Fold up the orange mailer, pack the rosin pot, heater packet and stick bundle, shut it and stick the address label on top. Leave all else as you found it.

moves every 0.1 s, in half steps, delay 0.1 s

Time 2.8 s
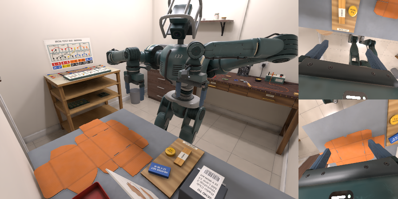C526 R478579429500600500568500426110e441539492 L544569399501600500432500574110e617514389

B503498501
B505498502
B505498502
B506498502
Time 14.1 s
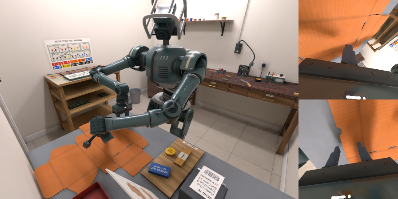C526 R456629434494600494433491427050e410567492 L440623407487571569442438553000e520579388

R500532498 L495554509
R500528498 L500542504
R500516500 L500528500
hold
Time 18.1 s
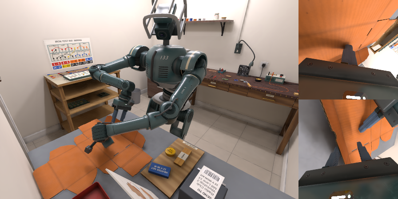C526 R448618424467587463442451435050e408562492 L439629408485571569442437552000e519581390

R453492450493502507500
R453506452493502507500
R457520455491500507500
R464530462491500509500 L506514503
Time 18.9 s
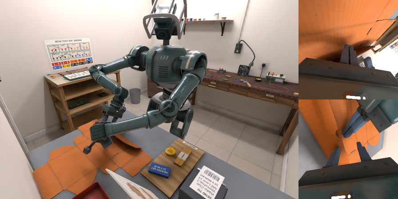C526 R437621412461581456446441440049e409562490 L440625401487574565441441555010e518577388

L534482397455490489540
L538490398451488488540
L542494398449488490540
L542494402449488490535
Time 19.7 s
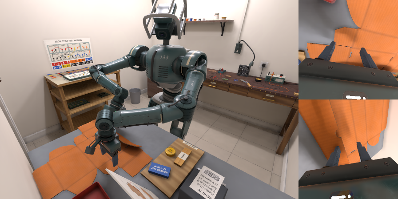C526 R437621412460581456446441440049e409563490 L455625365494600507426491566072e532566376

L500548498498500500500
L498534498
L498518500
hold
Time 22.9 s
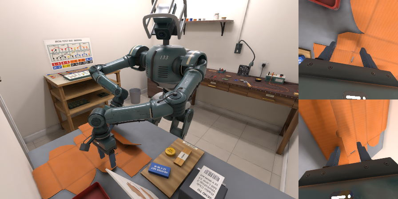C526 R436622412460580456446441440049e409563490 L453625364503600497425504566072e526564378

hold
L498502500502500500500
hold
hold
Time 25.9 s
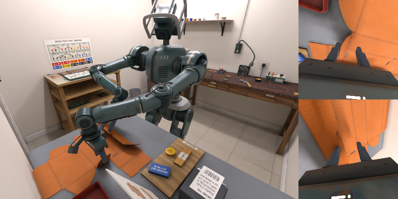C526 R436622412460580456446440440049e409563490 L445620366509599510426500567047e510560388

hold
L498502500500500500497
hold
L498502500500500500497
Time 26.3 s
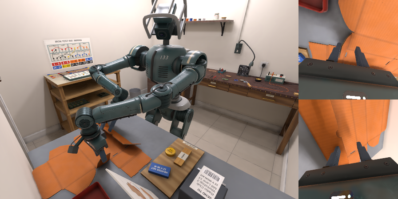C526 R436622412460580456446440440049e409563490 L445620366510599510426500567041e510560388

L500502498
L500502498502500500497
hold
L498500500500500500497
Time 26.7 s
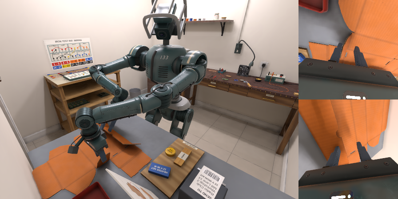C526 R436622412460580456446440440049e409563490 L446620366509599511426500567035e510560388

hold
L498500500500500500497
hold
L498502500500500500497
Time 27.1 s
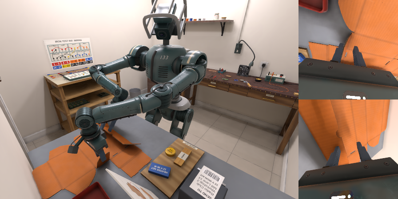C526 R436622412460580456446440440049e409563490 L445620366509599510426500567029e510560388

hold
L500502500500500500497
hold
L500502498500500500497
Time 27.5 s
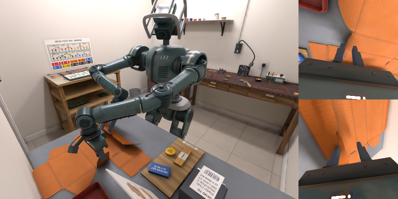C526 R436622412460580456446440440049e409563490 L445620366509599510426500567024e510560388

hold
L498502498500500498497
hold
L498500500500500500497
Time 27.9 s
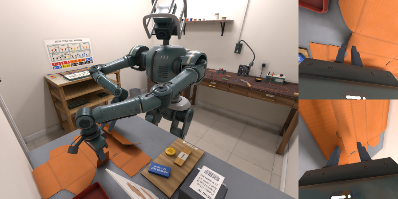C526 R436622412460580456446440440049e409563490 L445620366510599510426501567018e509559388

hold
L500502500500500500497
hold
L498502500500500500497
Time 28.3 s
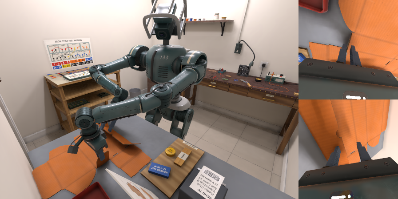C526 R436622412460580456446440440049e409563490 L445620366510599510426501567012e510560388

hold
L498500500500500500497
hold
hold
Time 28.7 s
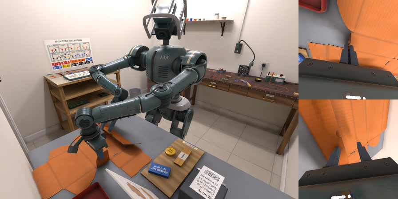C526 R436622412460580456446440440049e409563490 L445620367510599510426500568003e510560388

hold
L504498500491500507500
L506494505482498516500
L509492507477498522500
L509492509475500523500e569514458
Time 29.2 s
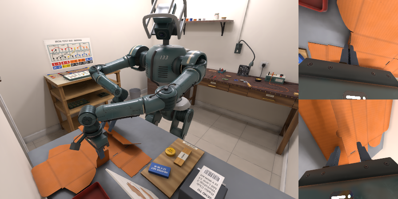C526 R436622412460580456446441440049e409563490 L446619367502600502426500567003e520561380

L509492511475500523500
L511492511475500523500
L511494513475500523500
L508496515477500524500
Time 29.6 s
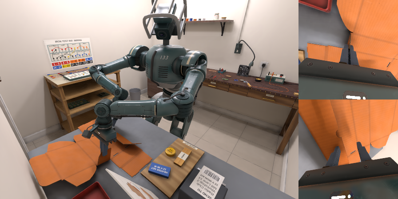C526 R436622412460581456446441440049e409563490 L449618369486598483426501567003e533563374

L510496517477502524500
L512498521477502522500
L517500528482502518500
L522504535488502513500
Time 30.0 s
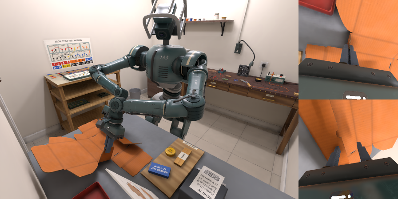C526 R436622412461581456446441440049e409563490 L451617372470589465425501567002e541564372

L526512539495502507500
L527522543500504504496
L527532543502504500500
L523542541502504498500
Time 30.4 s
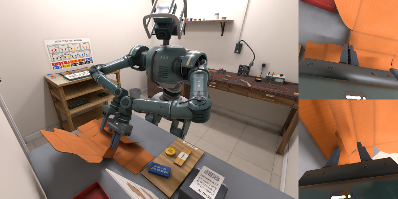C526 R437622412461581456446441440049e409563490 L457618377464584458425500566003e546566371

L523554541504506496508
L522564539
L514554522507504495508
L501534508506504497500
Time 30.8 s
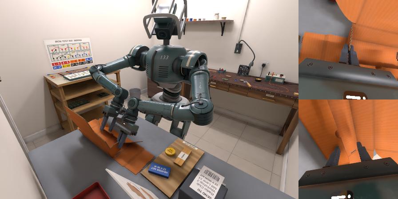C526 R437622412461581456446441440049e409563490 L462625383463583457425501566004e548570372

L496518502
hold
hold
hold
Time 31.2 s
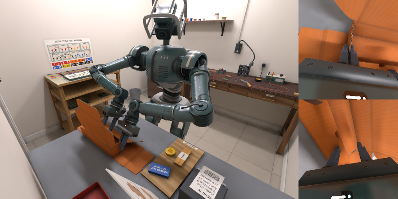C526 R437622412461581456446441440049e409563490 L462626384463583458425500566004e548571372

R505492511509496493500 L496512500502502498490
R512472521518492486500
R521466531525492479500 L496512500
R530470538527496477496
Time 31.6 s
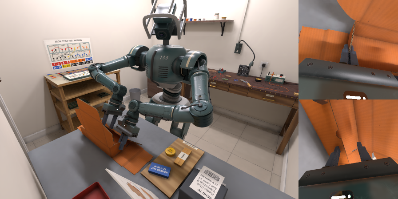C526 R439618416470588464444453432050e408559492 L461626383463583458425500567002e548571372

R535472542527500477500
R534462540525500479500
R519428524518500486500
R503394506511500493500
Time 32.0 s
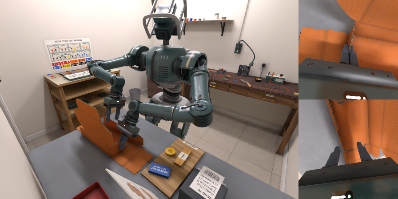C526 R445608423483596479439473426046e407554492 L461626383463583458425500567002e548571372

R489374487509500493500
R481370474511500491500
R470372460513500489500
R462380449516500488500
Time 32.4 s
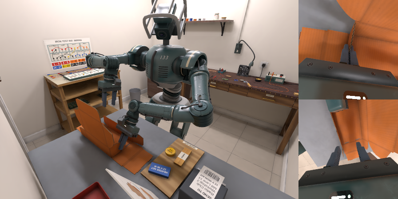C526 R442581419488598486437482424046e408540488 L461626383463583458425500567002e548571372

R453396440518498486500e536434450
R449412436518498486500e546428447
R449440436516500488500e551448445
R451472440511502491500
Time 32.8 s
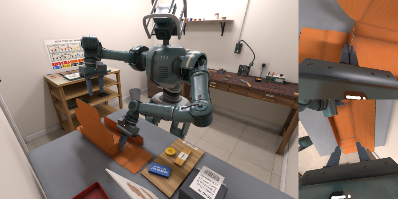C526 R432562406499600498437498423046e417527477 L461626383463583458425500567002e548571372

R450494442509502493500
R456518449507500495500
R468554462506500497500
R480582478504500498466
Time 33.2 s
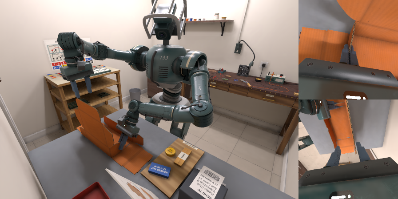C526 R424565396504600504437506423046e427528466 L461626383463583458425500567002e548571372

R491590493
R498586502
R500576504
R500554502500502500477
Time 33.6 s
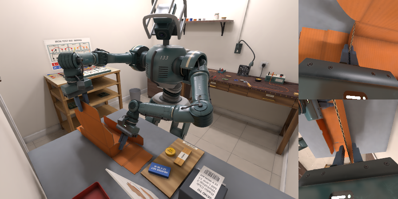C526 R423582396504600505437507423014e424537467 L461626383463583458425500567002e548571372

R500528500
hold
R500504500500500500500
hold
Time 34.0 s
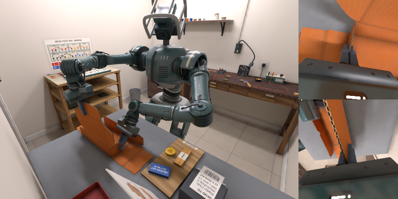C526 R423585396504600505436506423003e424539467 L461626383463583458425500567002e548571372

hold
R496510500502500498500
R494514501
hold
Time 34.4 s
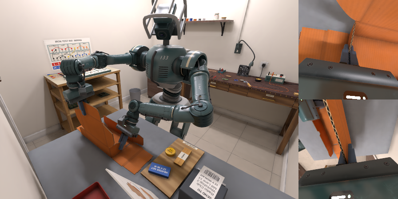C526 R423585396504600505436507423002e424539467 L461626383463583458426500567002e548571372

R494514503502500498500 L498510502504500496526
L493504505505498494500
L489496509507496495500
L485484508507494495500
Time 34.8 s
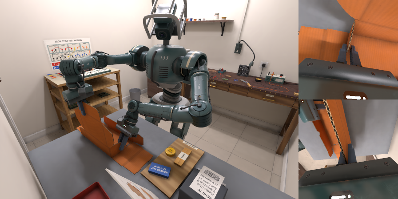C526 R422585395504600505437507423002e424539467 L460626384465585460425500566021e546571372

R497514506 L484482512507494495500
L476488519504496496500
L467494522
L454500517
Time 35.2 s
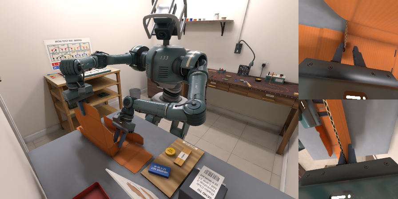C526 R422585395504600505437506423003e424539467 L456623388468587461423500563028e539570374

L445502506
L443504489
L452500480502498500500
L485480494508492499500
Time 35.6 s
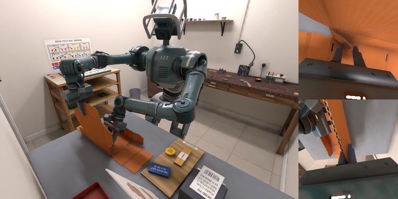C526 R422585396504600505436506423003e424539467 L445624387469587462422500563028e531570377

L518456516516484498500
L547438530525472497500
L560436535530460497500
L571458534536448498500
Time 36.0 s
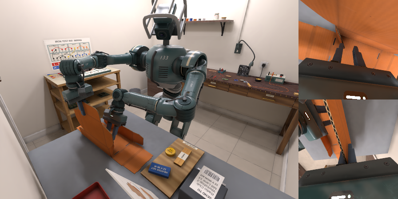C526 R422585396504600505436506423003e424539467 L453612392476593471412492547028e533567375

L577484531538440498500
L577498527538438500500
L577498527538436500500
L577498527538434500500
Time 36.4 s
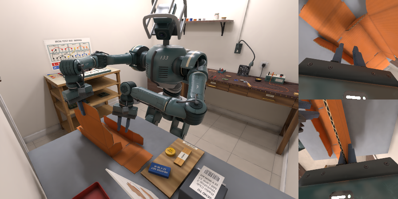C526 R422585396504600505436506423003e424539467 L469610399484598488401484502028e544570373

L575498529538434500500
L573498529538436500500
L571502526536438500500
L563520525534438500500
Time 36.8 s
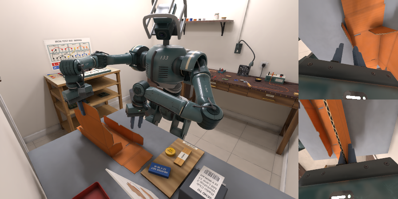C526 R422585396504600505436506423003e424539467 L484609404484598507412489454028e561575372

L550544524530442499500
L528574519520452498500
L507590509511466495500
L499570478504482496500
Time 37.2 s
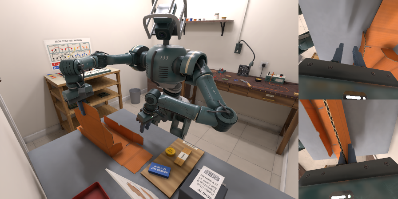C526 R422585396504600505436506423003e424539467 L491623408480597516434499425028e573581376

L494534447502492498514
L483512438
L468504450500500500526
L449500470
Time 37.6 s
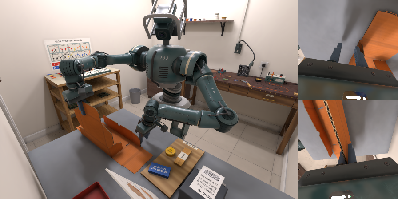C526 R422585396504600505436506423003e424539467 L487627398480597517437501423046e572581376

L437500487498500500512
L427500506
L429500522500500500487
L440500531
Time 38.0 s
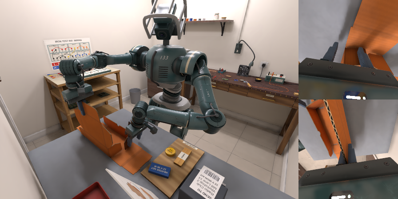C526 R422585396504600505436506424003e424539467 L474627398481597517437501423054e558583377

L453500537500500502477
L468500535
L480502532500500500478
L491502527
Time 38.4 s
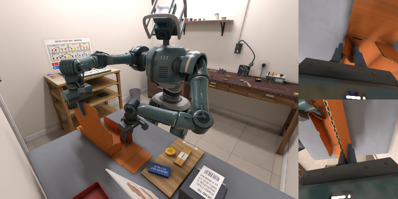C526 R422585396504600505436506423003e424539467 L467627405481597516437500423023e550585378

L497500522500500500477
L499500512
hold
hold
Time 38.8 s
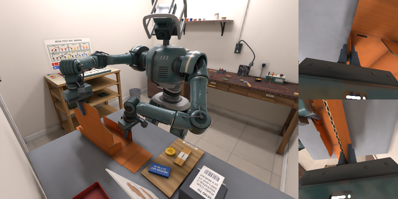C526 R422585396504600505437507423003e424539467 L467627408481597516437500422008e549586379

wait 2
L496500500502500500511
L493498493502500500525
L500494484
L509490477500500500522
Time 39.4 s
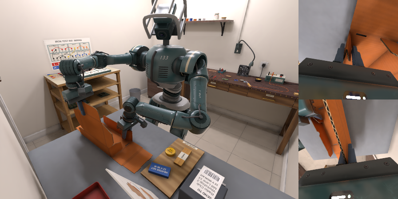C526 R422585396504600505437506423003e424539467 L466626407480597517437501422030e549585379

L519486472
L526480467500500500518
L534466466500498500500
L541450462502492502500
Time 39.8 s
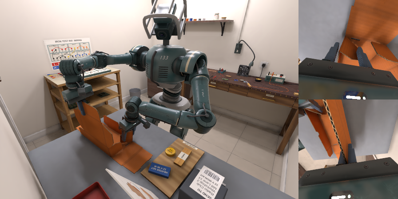C526 R422585396504600505437506423003e424539467 L471622400480597516438500422057e555582376

L546436451506474505500
R500512504 L547434441509454505460
R493504507499500494500 L545448439514438504460
R486494515495500489500 L541466438518432502460
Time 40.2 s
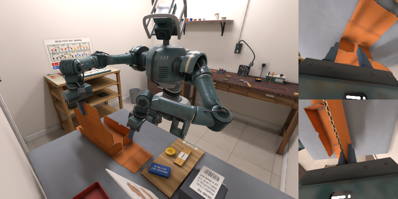C526 R422585396505600504437506423003e423539468 L481609389472595515463503407043e570576373

R480488520492502485500 L533482441522430501460
R480484518491502487500 L529492445524430499466
R487488511493500491500 L529500445526430499500
L529508443528430499500
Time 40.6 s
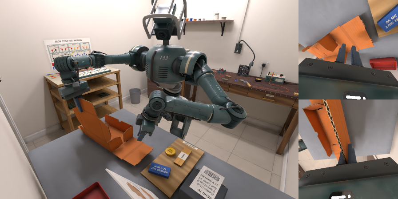C526 R418583400513599499437508423002e418539473 L488606378464592515513520403007e581573374

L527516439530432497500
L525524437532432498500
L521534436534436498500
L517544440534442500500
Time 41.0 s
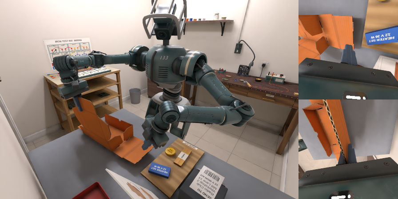C526 R418582400513599499437508422002e418539473 L493611365458589517557541428000e588573377

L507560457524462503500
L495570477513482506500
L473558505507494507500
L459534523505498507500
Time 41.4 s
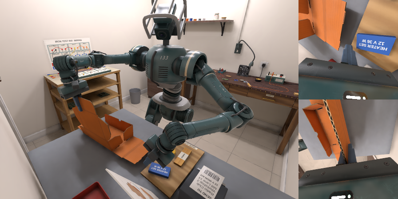C526 R418582400513599499437508423002e418539473 L492623359452585521567552446000e587578379

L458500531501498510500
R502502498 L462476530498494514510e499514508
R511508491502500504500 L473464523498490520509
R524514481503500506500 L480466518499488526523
